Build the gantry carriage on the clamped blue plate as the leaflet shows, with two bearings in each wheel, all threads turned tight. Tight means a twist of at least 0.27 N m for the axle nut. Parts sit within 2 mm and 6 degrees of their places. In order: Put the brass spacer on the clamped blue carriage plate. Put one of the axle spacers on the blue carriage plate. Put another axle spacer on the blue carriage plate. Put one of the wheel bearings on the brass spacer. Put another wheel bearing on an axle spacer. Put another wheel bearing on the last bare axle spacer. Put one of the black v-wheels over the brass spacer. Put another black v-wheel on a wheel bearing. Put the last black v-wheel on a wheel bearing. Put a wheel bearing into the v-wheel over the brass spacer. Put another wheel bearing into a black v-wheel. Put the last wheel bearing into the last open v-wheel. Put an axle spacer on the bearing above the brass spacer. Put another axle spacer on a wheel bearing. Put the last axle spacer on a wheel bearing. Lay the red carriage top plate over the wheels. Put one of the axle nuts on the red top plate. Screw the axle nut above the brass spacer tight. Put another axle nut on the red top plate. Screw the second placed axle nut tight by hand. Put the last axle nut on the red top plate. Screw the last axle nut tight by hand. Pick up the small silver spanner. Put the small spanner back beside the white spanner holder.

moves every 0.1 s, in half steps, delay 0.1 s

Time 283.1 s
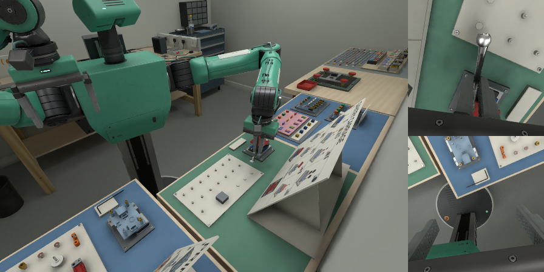C535 R417557354500600500414500449110e335530322 L544625399501600500417501556007e569562488

L490498508500530500500
L490498508500524500500
L493498507500520500500
hold
hold
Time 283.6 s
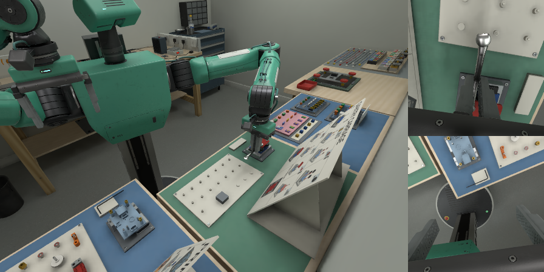C535 R417557354500600500414500449110e335530322 L542625400500600499433501574007e569562489

hold
L501498498501490498500
L503498495501480498500
L501488498500484500500
L497478508
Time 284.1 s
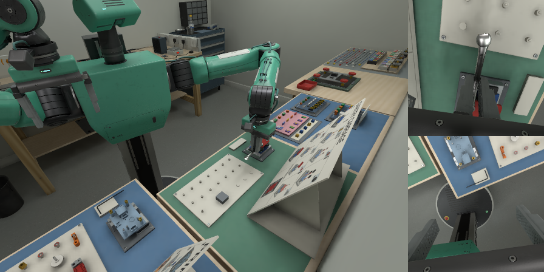C535 R417557354500600500414500449110e335530322 L542625400501600500428500569007e569561488

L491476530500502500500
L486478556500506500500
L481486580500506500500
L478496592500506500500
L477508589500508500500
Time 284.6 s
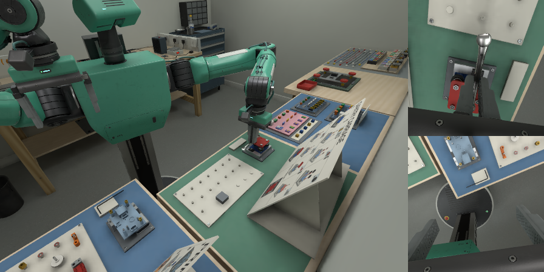C535 R417557354500600500414500449110e335530322 L539620414500600499429501570007e565566505

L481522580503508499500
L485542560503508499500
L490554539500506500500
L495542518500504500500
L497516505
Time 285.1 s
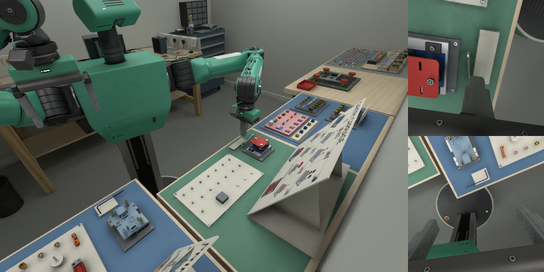C535 R417557354500600500414500449110e335530322 L535629429500600499433501574000e559573519

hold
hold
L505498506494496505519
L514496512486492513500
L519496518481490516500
